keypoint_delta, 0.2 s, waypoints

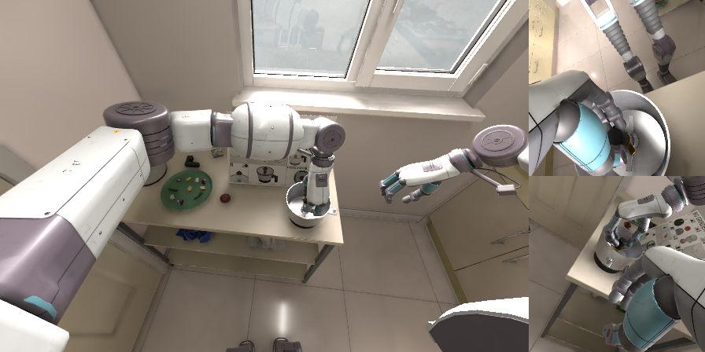R 429 536 345, 0 100 1, -98 0 20, 33, tips 22 31 153, 34 84 154, 9 85 154. L 154 594 371, -1 97 25, -9 -25 96, 22, tips 21 -36 152, 33 -78 154, 9 -79 154. Base. Camera 1522, 0 78 63, 100 0 0

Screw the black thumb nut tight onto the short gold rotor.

R500501501504499497495499498t500500500i500500500m500500500 L474501510573504458527497503t501486496i499507498m500505498 B500500500
